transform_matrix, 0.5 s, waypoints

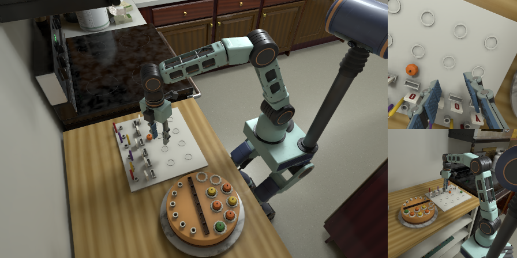R 534 -58 992, 0 1 -100, -56 83 1, 43. Base. Camera 672 581 1759, -27 -61 -75, -92 39 1
matrix: -0.826 -0.564 -0.003 0.534 -0.564 0.826 0.007 -0.058 -0.002 0.008 -1.000 0.992; gripper: 0.043
base: 0.000 0.000 0.000

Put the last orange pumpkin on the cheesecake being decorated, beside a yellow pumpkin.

matrix: -0.860 -0.511 0.007 0.561 -0.511 0.860 0.008 -0.145 -0.010 0.003 -1.000 0.959
